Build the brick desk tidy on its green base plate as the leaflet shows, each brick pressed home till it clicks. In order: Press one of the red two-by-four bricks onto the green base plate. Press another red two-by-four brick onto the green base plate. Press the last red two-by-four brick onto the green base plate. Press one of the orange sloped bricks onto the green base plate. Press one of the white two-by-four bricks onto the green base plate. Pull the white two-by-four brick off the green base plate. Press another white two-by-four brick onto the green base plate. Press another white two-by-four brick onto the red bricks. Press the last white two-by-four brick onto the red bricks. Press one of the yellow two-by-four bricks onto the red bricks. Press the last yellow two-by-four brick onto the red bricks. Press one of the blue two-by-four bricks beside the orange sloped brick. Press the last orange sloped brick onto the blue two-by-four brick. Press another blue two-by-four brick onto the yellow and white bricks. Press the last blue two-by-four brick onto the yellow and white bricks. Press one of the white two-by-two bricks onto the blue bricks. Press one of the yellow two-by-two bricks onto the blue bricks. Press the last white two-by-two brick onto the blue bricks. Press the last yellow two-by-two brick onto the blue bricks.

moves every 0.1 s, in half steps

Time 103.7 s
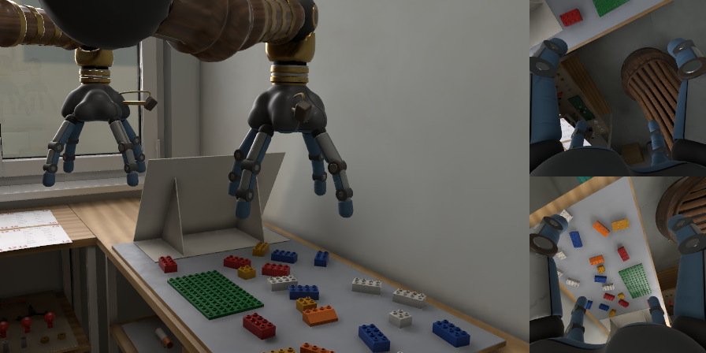C510 R510541458500600500421500561195t500390679i609500679m500609679r391500679e465476365 L416543518500600500579500439195t500610679i610500679m500390679r390500679e369470425

R497498499 L497498499
B503501497
B510505490
B519510481
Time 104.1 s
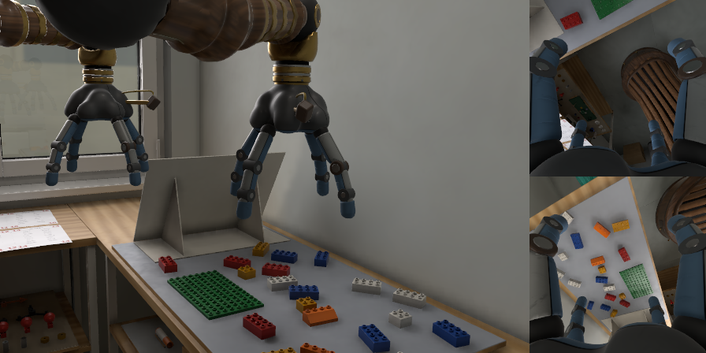C510 R511541457500600500422500563195t500390679i609500679m500609679r391500679e465476365 L418542519500600500578500437195t500610679i610500679m500390679r390500679e369470426

L498502505 B528515472
B536519464
B542522457
B546524453
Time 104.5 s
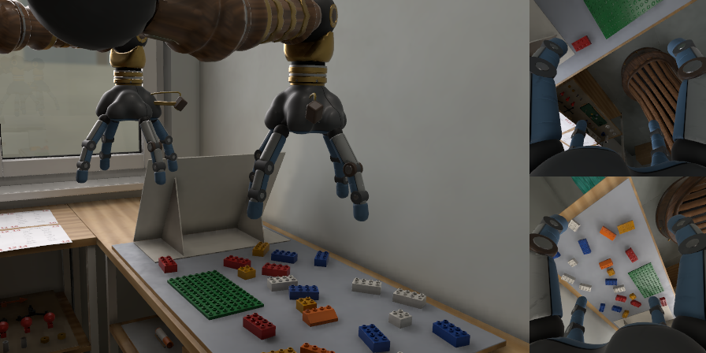C510 R518541456500600500430500572195t500390679i609500679m500609679r391500679e462476368 L433543528500600500570500428195t500610679i610500679m500390679r390500679e373470440

R497498499 B548524451
B548524451
B547523453
B543521456
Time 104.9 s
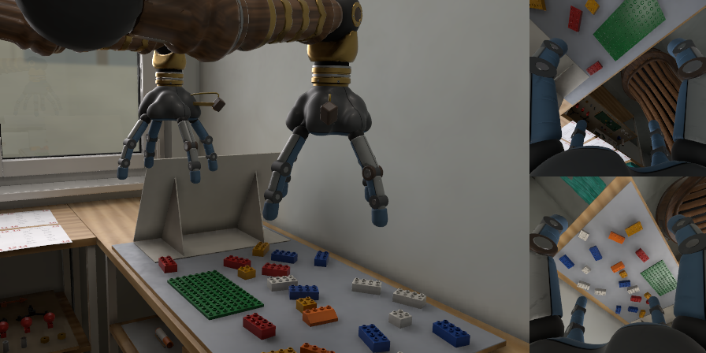C510 R527541451500600500442500581195t500390679i609500679m500609679r391500679e457476373 L453543535500600500558500419195t500610679i610500679m500390679r390500679e380470457

B537518462
B530515470
B521512478
B512507487
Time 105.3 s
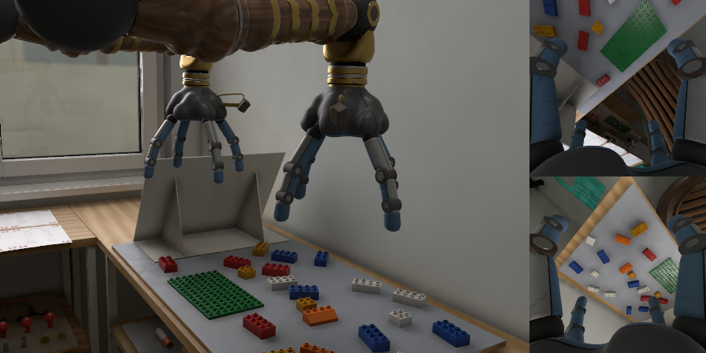C510 R531541448500600500449500586195t500390679i609500679m500609679r391500679e454476376 L465543538499600500551500414195t500610679i610500679m500390679r390500679e386470467

hold
hold
hold
hold
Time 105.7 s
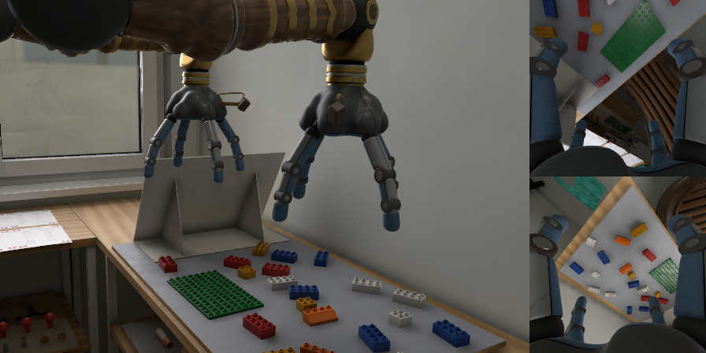C510 R531541447500600500449500586195t500390679i609500679m500609679r391500679e454476377 L464543537500600500551500414195t500610679i610500679m500390679r390500679e387470468

hold
L499492528499486498500
L497482552499470498500
L494474574497458497500
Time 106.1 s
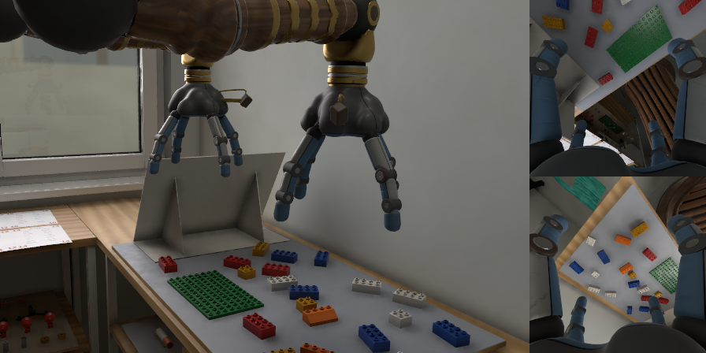C510 R531541448500600500449500586195t500390679i609500679m500609679r391500679e455476377 L465540545501600500564499423195t500610679i610500679m500390679r390500679e391468470

L492472590494448496500
L490474599494444496500
L491476601494444496500
L492478603494446496500
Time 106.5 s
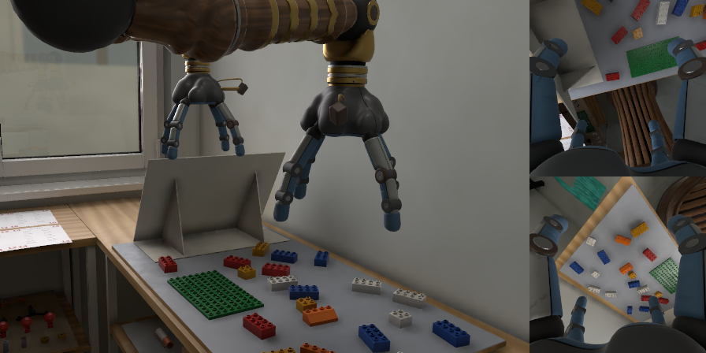C510 R531541448500600500449500586195t500390679i609500679m500609679r391500679e455476377 L464535567505600495590494456195t500610679i610500679m500390679r390500679e408462478

L490480603494446496500
L490482603492446496500
L491484605492444496500
L489486608492446496500
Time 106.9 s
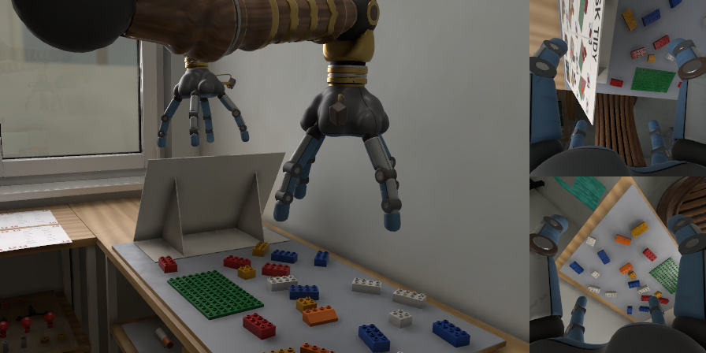C510 R531541448500600500449500586195t500390679i609500679m500609679r391500679e455476377 L463531590510599492599490498195t500610679i610500679m500390679r390500679e425456494

L489488608490446497500
L489488608490446497500
L489488608491446499500
L487490608489446500500
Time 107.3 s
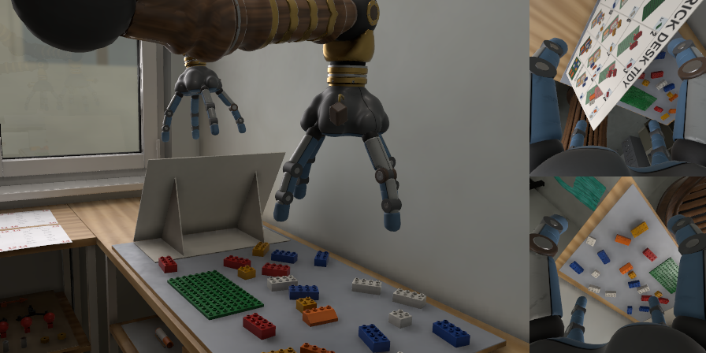C510 R531541448500600500449500586195t500390679i609500679m500609679r391500679e454476377 L461529614515598489591491540195t500610679i610500679m500390679r390500679e438449517

L487492608487446498500
L487492608487446500500
L489492606490448501500
L489496589492458501500
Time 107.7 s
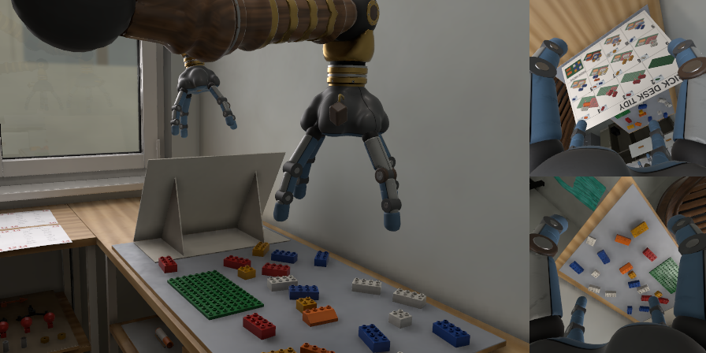C510 R531541448500600500449500586195t500390679i609500679m500609679r391500679e454476377 L459528638519597485568498574195t500610679i610500679m500390679r390500679e445441543

L491498565494470500500
L495498534498484501500
hold
L497498497
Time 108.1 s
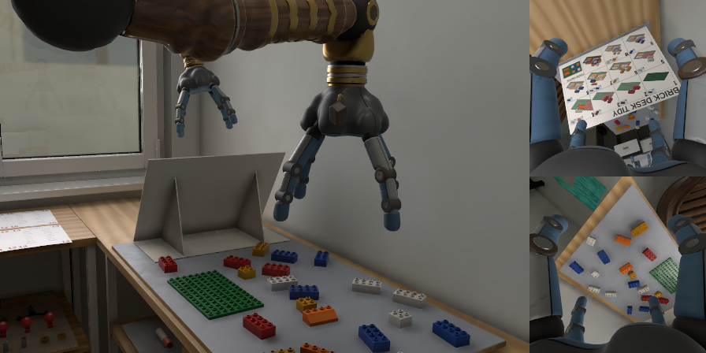C510 R531541448500600500449500586195t500390679i609500679m500609679r391500679e454476377 L459528644520597485560500580195t500610679i610500679m500390679r390500679e445439553

hold
L496500501
hold
L495500504
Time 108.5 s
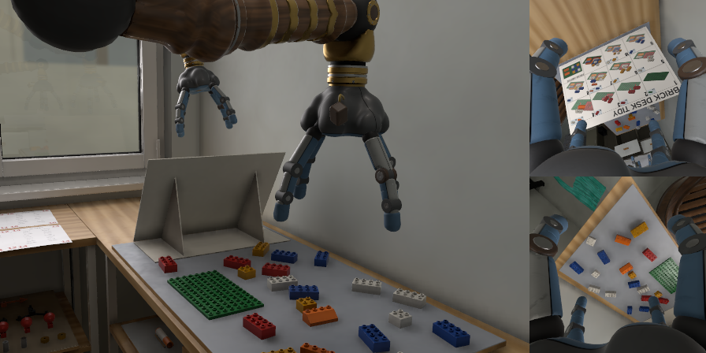C510 R531541448500600500449500586195t500390679i609500679m500609679r391500679e454476377 L459528644520597486560500580195t500610679i610500679m500390679r390500679e445439552

L492500503
hold
hold
hold
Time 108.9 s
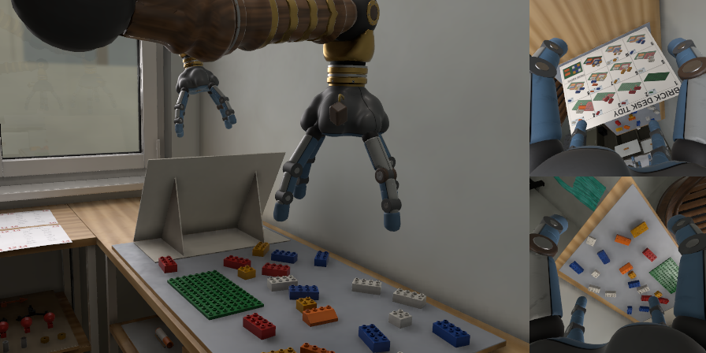C510 R531541448500600500449500586195t500390679i609500679m500609679r391500679e454476377 L458528644520597486560499580195t500610679i610500679m500390679r390500679e445439552

Re511490496
Re524470483
Re534458475
Re536452475
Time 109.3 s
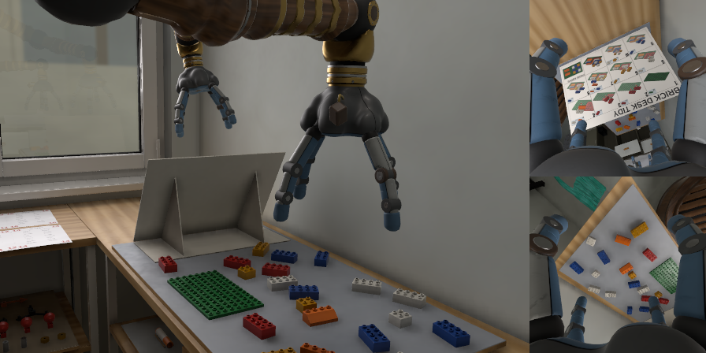C510 R531541448500600500449500586195t500390679i609500679m500609679r391500679e458471373 L458528644520597486560499580195t500610679i610500679m500390679r390500679e445439553

Re536452477
Re535450479
Re536450483
Re537448485
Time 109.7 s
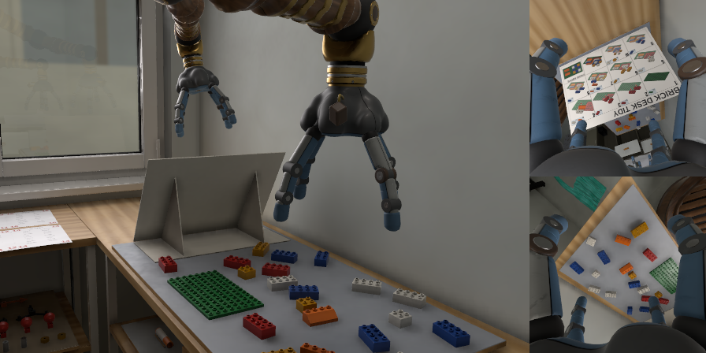C510 R531541448500600500449500586195t500390679i609500679m500609679r391500679e465460367 L458528644520597486560499580195t500610679i610500679m500390679r390500679e445439553

Re536448487
Re537446491
Re538446493
Re537446496
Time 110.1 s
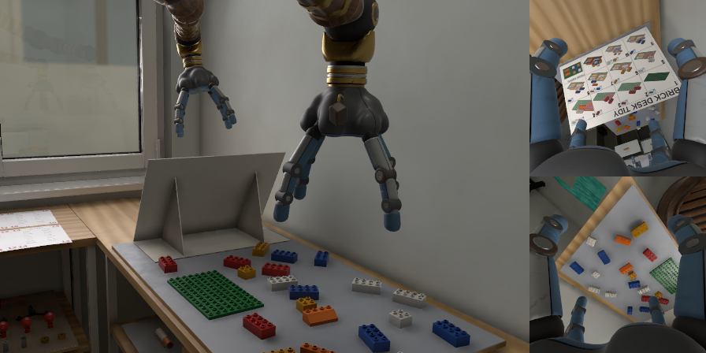C510 R531541448500600500449500586195t500390679i609500679m500609679r391500679e472448364 L458528644520597486560499580195t500610679i610500679m500390679r390500679e445439553

Re536446500
Re530454502
hold
hold
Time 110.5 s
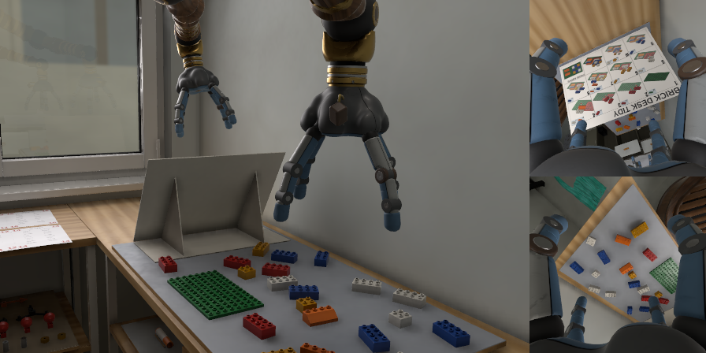C510 R531541448500600500449500586195t500390679i609500679m500609679r391500679e478439364 L458528644520597486560499580195t500610679i610500679m500390679r390500679e445439553

hold
hold
Ri505500498r495500498
Ri515500494r485500494
Ri526500487r474500487
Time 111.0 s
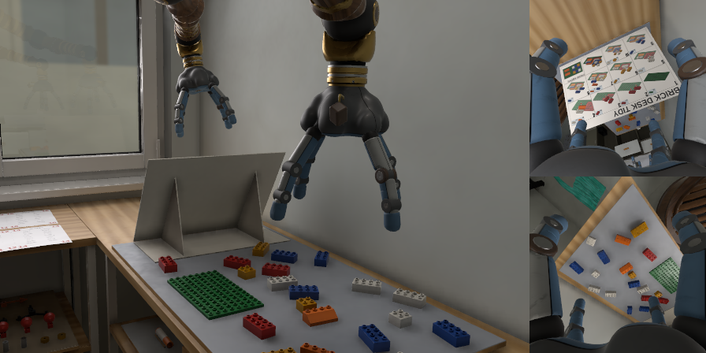C510 R531541448500600500449500586195t500390679i619500675m500609679r381500675e477439364 L458528644520597486560499580195t500610679i610500679m500390679r390500679e445439553

Ri529500482r471500482
Ri522500484r478500484
hold
hold
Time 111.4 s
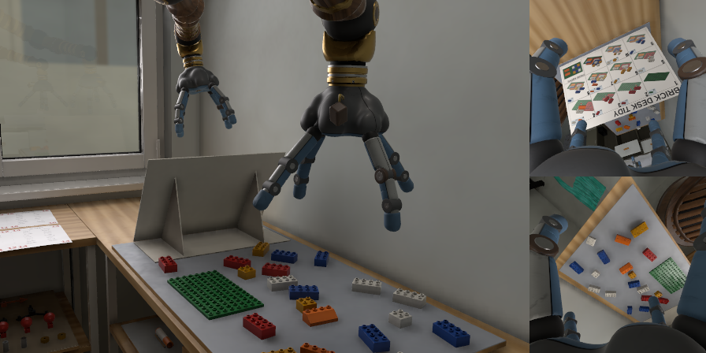C510 R531541448500600500449500586195t500390679i645500658m500609679r355500658e477439364 L458528644520597486560499580195t500610679i610500679m500390679r390500679e445439553

hold
R486492509500514500500t500502500m500499500 L490478519
R476486521500528500500t500507500m500493500 L482456540
R467482533500540500500t500512500m500488500 L475434560
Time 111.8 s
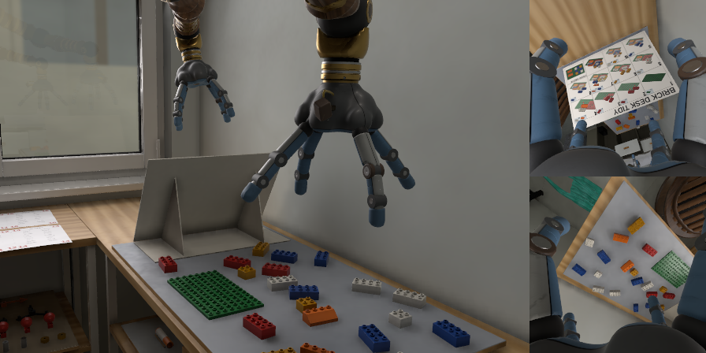C510 R528539451500600500462500593189t500396679i646500657m500604679r354500657e477440364 L456522650520597486560499580195t500610679i610500679m500390679r390500679e445437556

R461478539500550500500t500511500m500489500 L467420575
R458476543500554500500t500508500m500489500e498530518 L465410582
R460478542500554500500t500505500m500489500 L464410585e494448585
R460478542500554500500t500505500m500489500 L466408584
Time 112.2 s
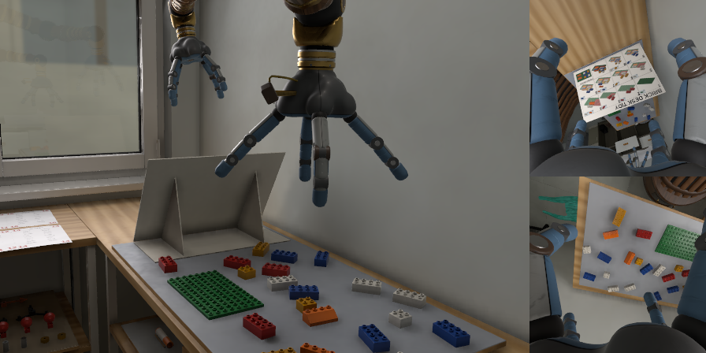C510 R520535460500600501503499600163t500407679i646500657m500590679r354500657e474447366 L449502668520597485560500580195t500610679i610500679m500390679r390500679e445428573

R459478540500554500500t500506500m500489500 L465408582
R459478540500554500500t500507500m500489500 L465410580
R457478541498554501500t500508500m500489500 L466414578
R458478543498552501500t500508500m500489500 L472428565
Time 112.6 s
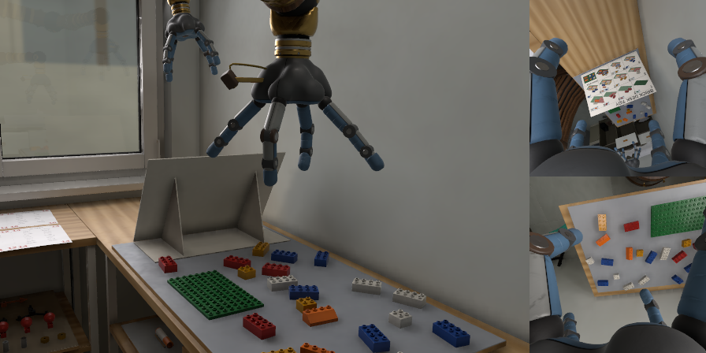C510 R511530469500600500544500590141t500416679i646500657m500576679r354500657e472457371 L443483686520597485560500580195t500610679i610500679m500390679r390500679e440417591

R460478542500552500500t500508500m500489500 L479450548
R459478540500554500500t500508500m500488500 L489474523
R460480537500552500500t500508500m500488500e495538540 L496490506
R466484531500544500500t500508500m500488500e511514530
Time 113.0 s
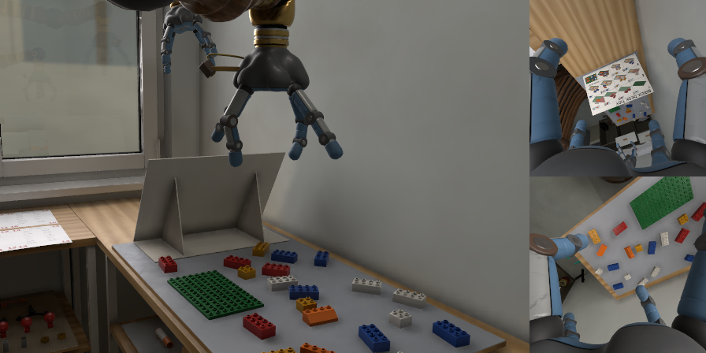C510 R503525478500600500576500565116t500426679i646500657m500562679r354500657e469466378 L441478691520597485560500580195t500610679i610500679m500390679r390500679e437413597

R475486524501532502500t500509500m500487500e521494518
R487492511501516502500t500511500m500487500e519492510
R495498504500504500500t500512500m500487500e510496505
Rt500512500m500487500
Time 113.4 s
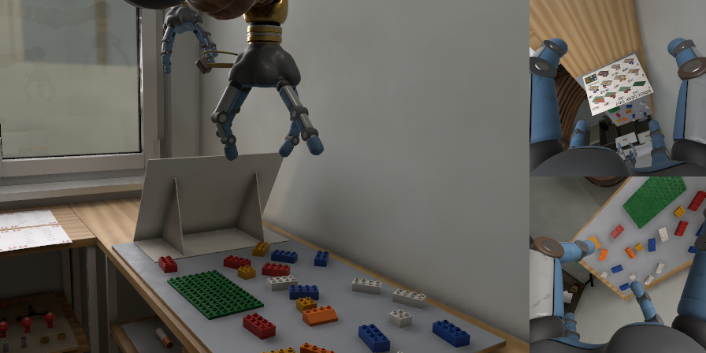C510 R500524480500600500583500556087t500440679i646500657m500547679r354500657e471466380 L441478690520597485560500580195t500610679i610500679m500390679r390500679e438413597

R497498499t500513500m500487500
Rt500513499m500486499
Rt500513499m500493499
R497498497t500513500m500494500 L497498497
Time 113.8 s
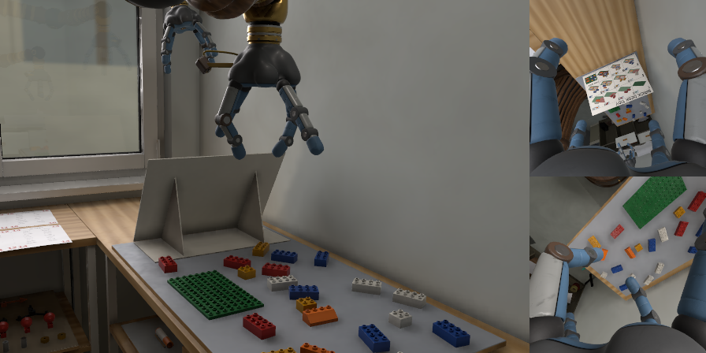C510 R500524480500600500583500556058t500457679i646500657m500534679r354500657e471465380 L441478690520597486560499580195t500610679i610500679m500390679r390500679e438413597

R495498498t500511500m500496500 L498498494
R495498498t500511500
Rt500505498i498500502m500490496r502500502 L497498499
Rt500501500i500500501m500499500r500500501
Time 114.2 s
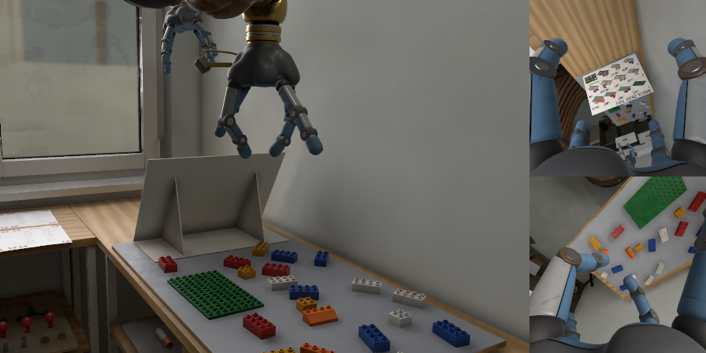C510 R500524480500600500583500556039t500468678i646500658m500527677r354500658e471465380 L441478690520597486560499580195t500610679i610500679m500390679r390500679e438413596

Rt500501500m500499500
Rt500510497i497500502m500489495r503500502 L497500499
R498504501t500502501i500500499m500502501r500500499e504508505 L497506499e499500504
R497514499t500503499i501500499m500496498r499500499e504516505 L497514499e499508504
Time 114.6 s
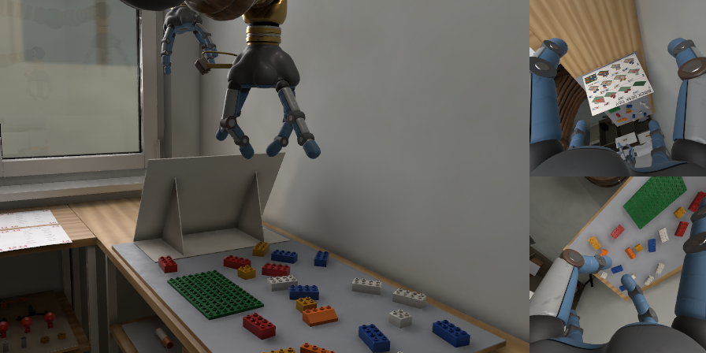C510 R500525480500600500583500556032t500472678i641500662m500524677r359500662e471466380 L441479690520597485560499580195t500610679i610500679m500390679r390500679e438413596

R497522499t500497502i505500496m500508503r495500496e504524505 L497520499e498522505
R497530499e504532505 L497528499e497534503
R498536501i504500496r496500496e504538505 L497538499e497540503
R498542501e501540504 L497544499e497542503
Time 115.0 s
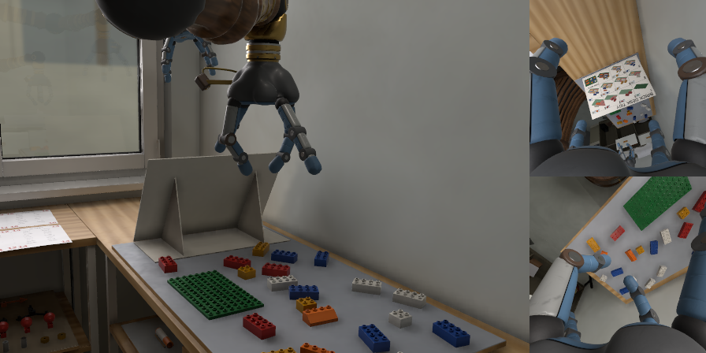C510 R500533480500600500583500556039t500471679i645500658m500529678r355500658e471473380 L441487690520597485560500580195t500610679i610500679m500390679r390500679e438420596

R497544499e501540504 L497544499e497542503
R497542499e501540504 L496542499e497542503
R497538499e504538505 L496538499e497540503
R497538499e504538505 L497536499e497538503
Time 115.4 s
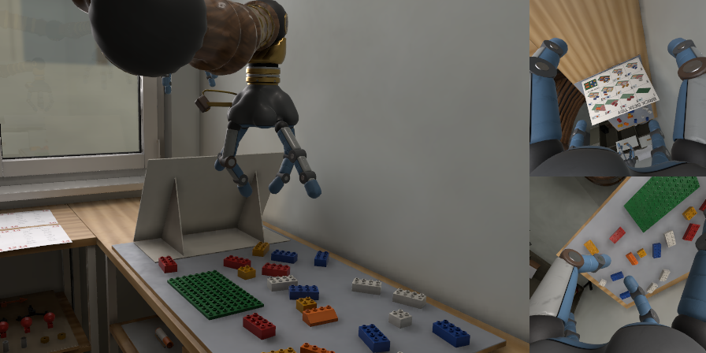C510 R500542480500600500583500556039t500471679i646500657m500529678r354500657e471482380 L441496690520597486560499580195t500610679i610500679m500390679r390500679e438429596

R497536499e504538505 L497534499e499536503
R498536501e504538505 L497536499e497538503
R498534501e504536505 L497536499e497538503
R496532499e506536504 L497532499e498536505
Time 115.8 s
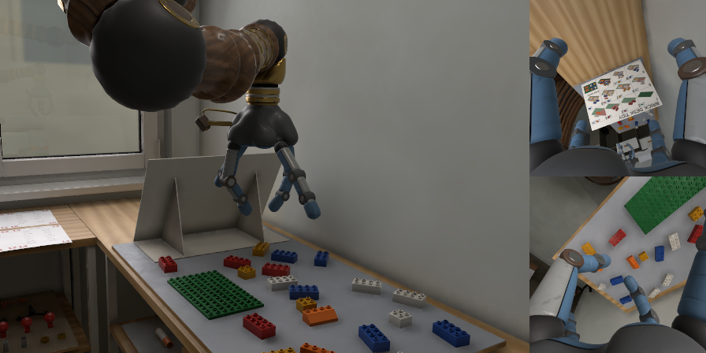C510 R500551480500600500583500556039t500471679i646500657m500529678r354500657e470490380 L441504690520597485560500580195t500610679i610500679m500390679r390500679e438437596

R497534499e505538502 L497534499e498538505
R497536499e504540505 L497536499e498540505
R497536499e504538505 L497536499e497538503
R498536501e504538505 L497536499e497538503
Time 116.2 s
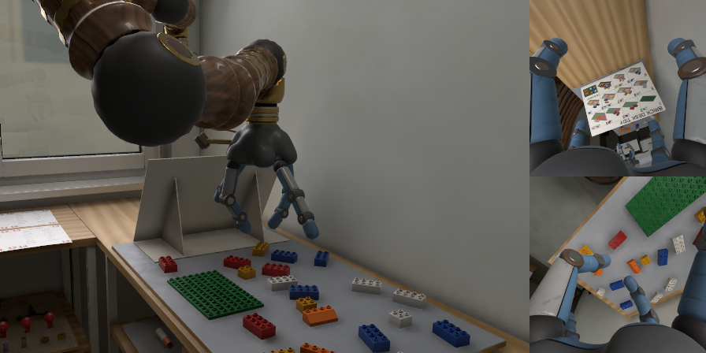C510 R500559480500600500583500556039t500471679i646500657m500529678r354500657e471498380 L441513690520597485560500580195t500610679i610500679m500390679r390500679e438446596

R498536501e504538505 L496536499e497538503
R497536499e503538503 L496536499e498538505
R497536499e503538503 L497536499e498538505
R497536499e503538503 L497534499e497538503
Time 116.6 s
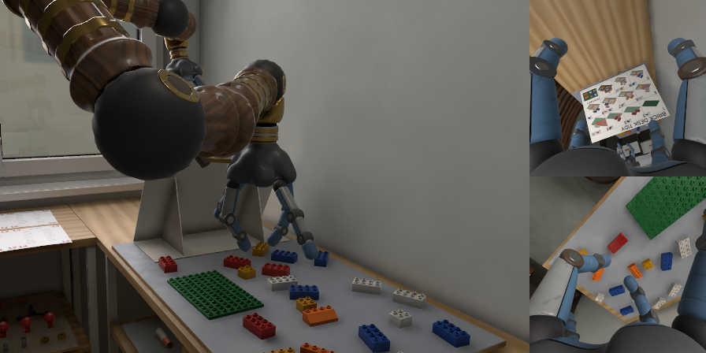C510 R500567480500600500583500556039t500471679i646500657m500529678r354500657e470507380 L441521690520597485560500580195t500610679i610500679m500390679r390500679e438454596

R497534499e506538504 L497534499e497538503
R497536499e506540504 L497538499e497540503
R498540501e504542505 L498540501e497542503
R498540501e504540505 L498540501e497542503
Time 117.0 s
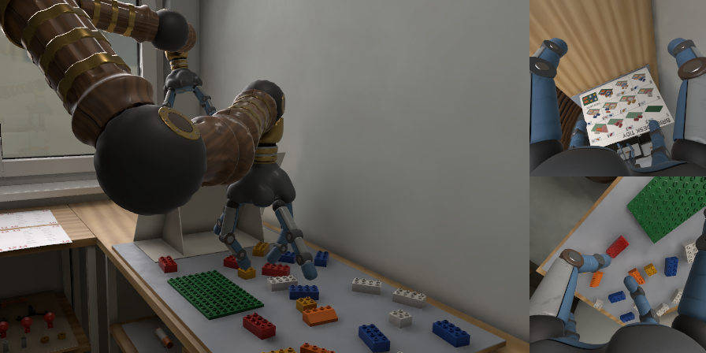C510 R500576480500600500583500556039t500471679i646500657m500529678r354500657e471516380 L441530690520597486560499580195t500610679i610500679m500390679r390500679e438463596

R498538501e503540503 L497538499e497540503
R497536499e503540503 L497536499e499540503
R497538499e503540503 L497538499e499540503
R499538498e503540503 L497538499e497540503
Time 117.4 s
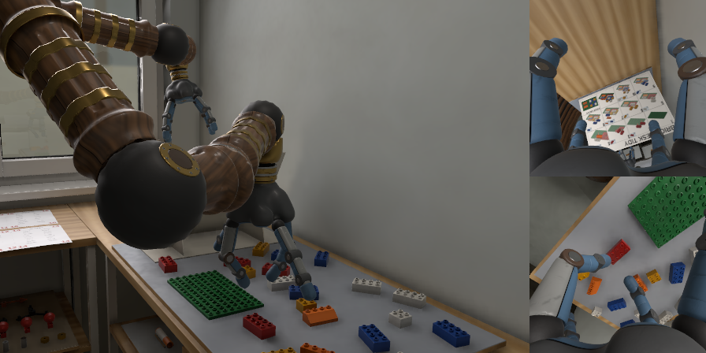C510 R500585480500600500583500556039t500471679i646500657m500529678r354500657e471524380 L441539690520597485560500580195t500610679i610500679m500390679r390500679e438472596

R499538498e503540503 L497538499e497542503
R498540501e503540503 L497538499e497542503
R498538501e503540503 L497538499e497540503
R497534499e503538503 L497534499e499538503
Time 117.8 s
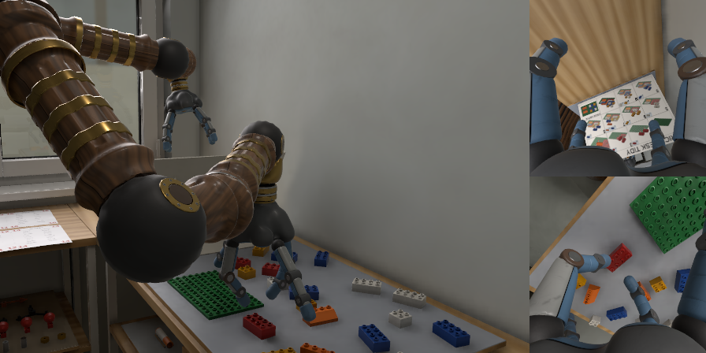C510 R500594480500600500583500556039t500471679i646500657m500529678r354500657e471533380 L441547690520597485560500580195t500610679i610500679m500390679r390500679e438480596

R497526499e506536504 L497528499e499534504
R498518501e508528504 L498518501e499524504
R498510501 L498508501e498514505
L497502499
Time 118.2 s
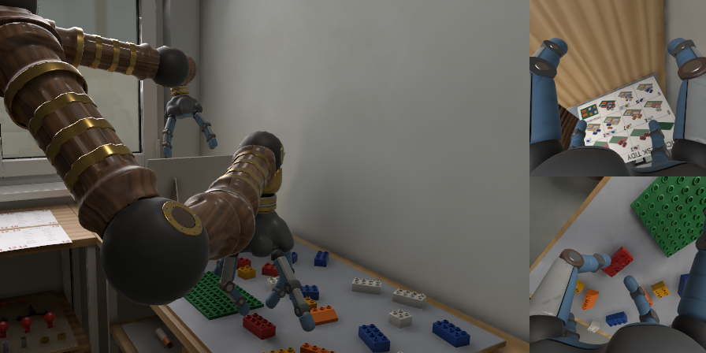C510 R500597480500600500583500556039t500471679i646500657m500529678r354500657e471539380 L441551690520597485560499580195t500610679i610500679m500390679r390500679e438486597

hold
hold
hold
R503524497
R507546495
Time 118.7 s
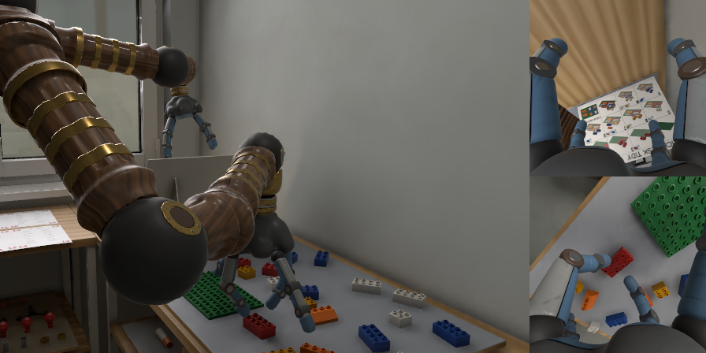C510 R500599480500600500583500556039t500471679i646500657m500529678r354500657e471539380 L441551690520597485560499580195t500610679i610500679m500390679r390500679e438486596

R503540497
R499520498502500499500t500503500m500498500
Rt500505500m500496500
Rt500505500m500496500
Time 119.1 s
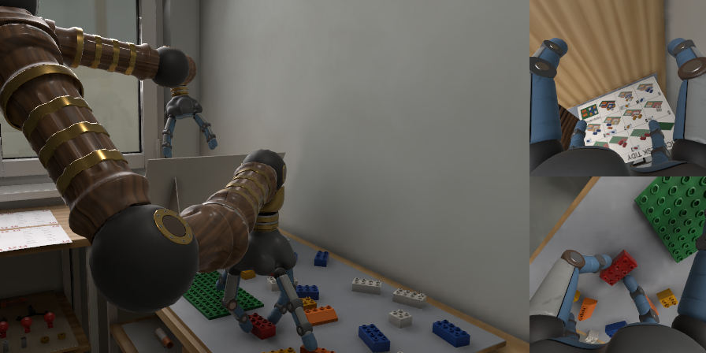C510 R501605479500600500583500556035t500473679i646500657m500528679r354500657e469541380 L441551690520597485560499580195t500610679i610500679m500390679r390500679e438486596

R498496501t500505500m500496500
R498492501t500504500m500496500
R497478499t500501500m500498500
R495460504t500509495i497500503m500486493r503500503
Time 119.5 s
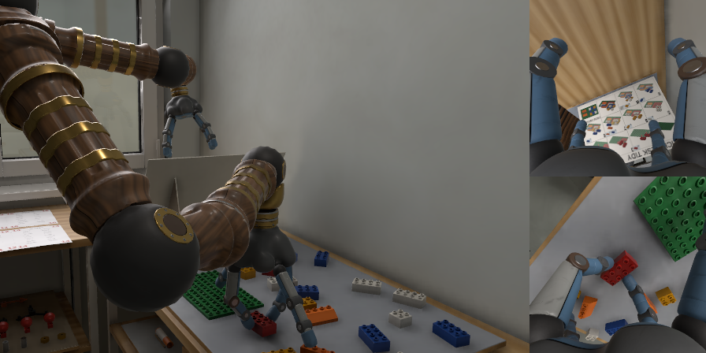C510 R501603479500600501583500556029t500477679i646500657m500526679r354500657e469540380 L441551690520597485560500580195t500610679i610500679m500390679r390500679e438486596

R487444524t500519489i493500506m500472483r507500506e545470518
R477438549500502500500t500523485i492500506m500467478r508500506e574452535
R467454575t500522486i492500506r508500506e586448558
R459474595500502500500t500524485i492500506m500466477r508500506e572474585
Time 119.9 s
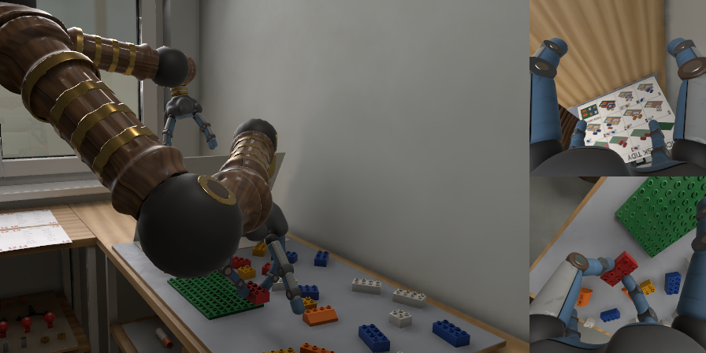C510 R497592490500600500583500555025t500479678i638500664m500523678r362500664e482532387 L441551690520597486560499580195t500610679i610500679m500390679r390500679e438486596

R456488603t500525485i492500505m500464476r508500505e552500600
R454494603501502502500i492500505m500463475r508500505e554488604
R453498601t500525484i492500505r508500505e548486606
R455502601502502499500i492500505r508500505e530504608
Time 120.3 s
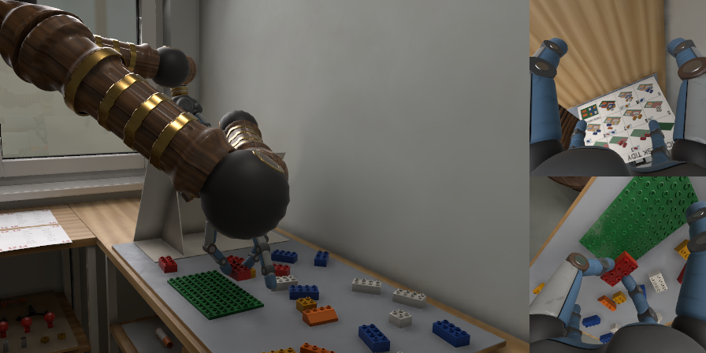C510 R487590513500600499584501554025t500479678i628500670m500523678r372500670e494529409 L441551690520597486560499580195t500610679i610500679m500390679r390500679e438486596

R456508598502504499500i491500505m500464475r508500505e514516605
R460514591t500524485i491500504r509500504e502518595
R471526563i493500504r507500504e495518563
R484534533e492516531
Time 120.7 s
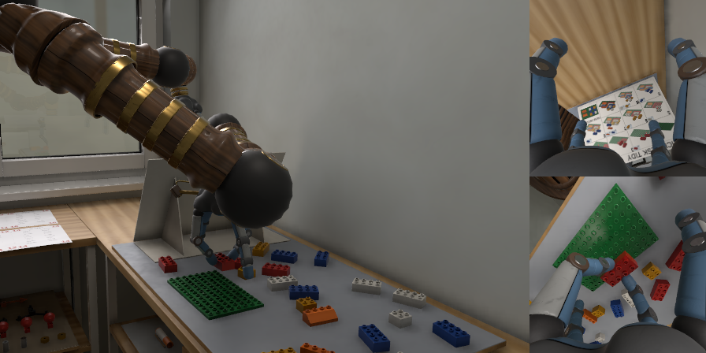C510 R479594532500600499585501552025t500479678i618500676m500523678r382500676e496533430 L441551690520597485560499580195t500610679i610500679m500390679r390500679e438486596

R493524511e493512509
Re497504499
R501500497502502499500
hold
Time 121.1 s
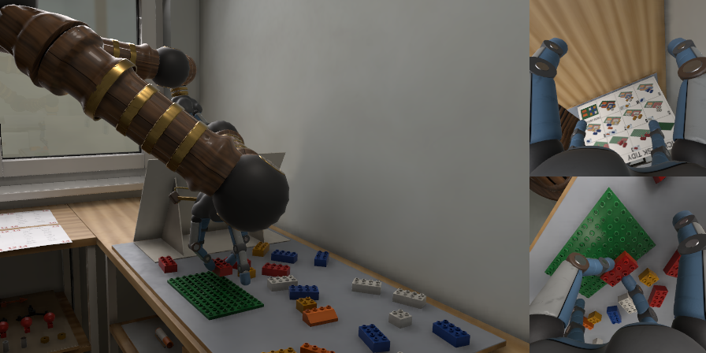C510 R478597534500600500585500552025t500479678i616500677m500523678r383500677e495534431 L441551690520597485560499580195t500610679i610500679m500390679r390500679e438486596

hold
hold
hold
R499498496
R501498496
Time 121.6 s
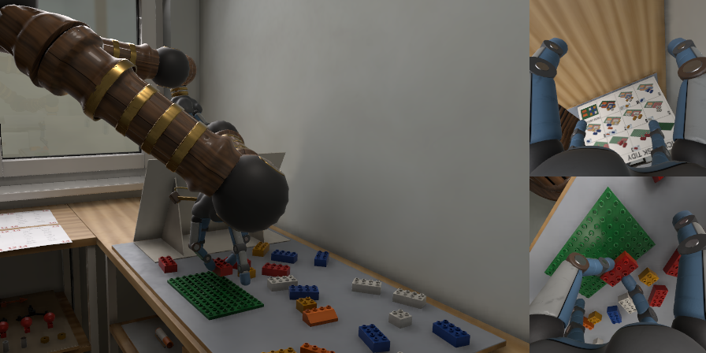C510 R478597533500600500586500552025t500479678i616500677m500523678r384500677e495534431 L441551690520597485560500580195t500610679i610500679m500390679r390500679e438486596

hold
hold
hold
R498512494
R499526492
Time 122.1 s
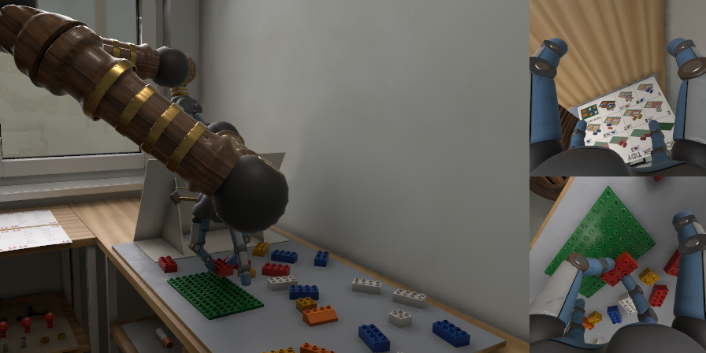C510 R478598533500600500586500552025t500479678i616500677m500523678r384500677e495535430 L441551690520597485560500580195t500610679i610500679m500390679r390500679e438486596

R500528494
R497524497
R492516501
R492506501
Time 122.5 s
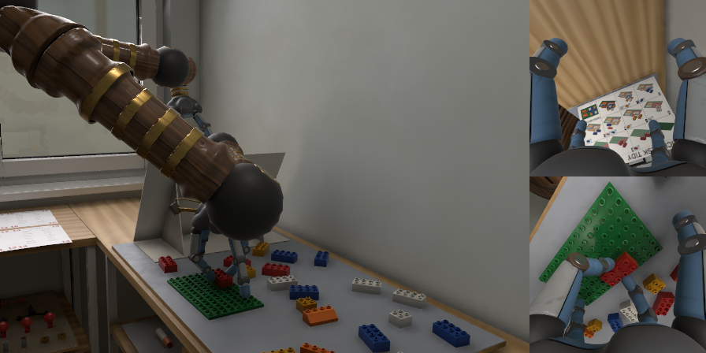C510 R478603533500600500586500552025t500479678i616500677m500523678r384500677e493537429 L441551690520597485560500580195t500610679i610500679m500390679r390500679e438486596

R495502498
R498500494
R499504498
R500510500
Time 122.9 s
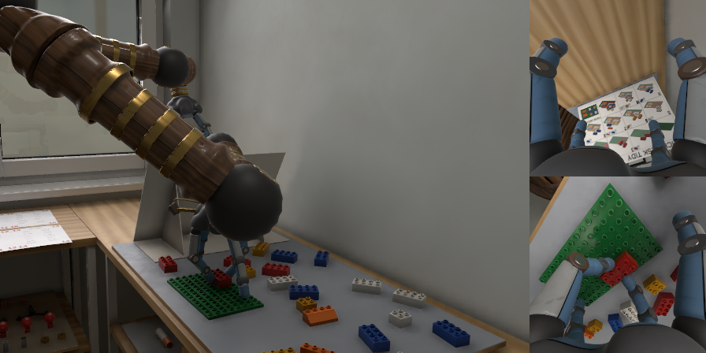C510 R478603532500600500586500552024t500479678i616500677m500523677r384500677e493537429 L441551690520597485560500580195t500610679i610500679m500390679r390500679e438486596

R500518500
R497528499
R499526498500502500500t500526484
Re501502502
